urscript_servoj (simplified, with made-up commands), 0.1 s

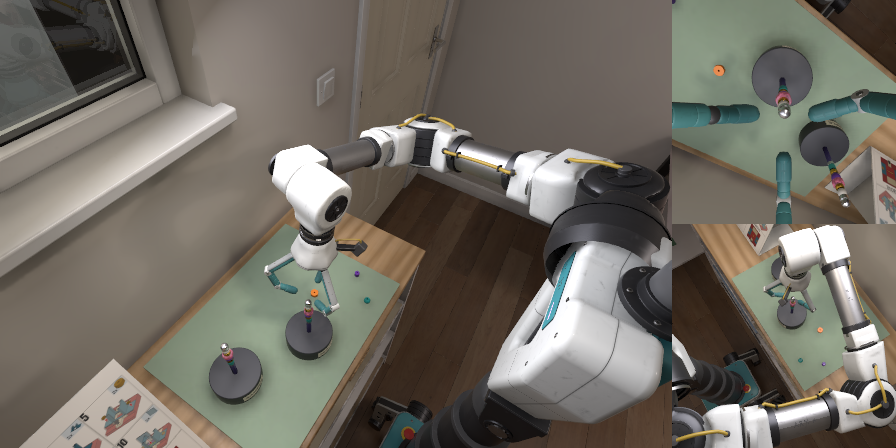R joints 71 23 -71 107 -106 101 163, 414 43 1063, 4 7 -100, -11 99 6, 50, tips 0 -31 170, 27 16 170, -27 15 170. Torso joints 488. Camera 155 366 1763, 35 -56 -75, -82 -57 4
servoj([1.2455, 0.3931, -1.2460, 1.8689, -1.8452, 1.7672, 2.8502])
rq_move(182)
set_thumb([0.000, -0.031, 0.170])
set_index([0.027, 0.016, 0.170])
set_middle([-0.027, 0.015, 0.170])
set_torso([0.488])

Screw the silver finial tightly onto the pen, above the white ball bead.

servoj([1.2095, 0.5372, -1.1776, 2.0345, -1.8579, 1.6334, 2.7409])
set_index([0.027, 0.015, 0.170])
set_middle([-0.027, 0.016, 0.170])
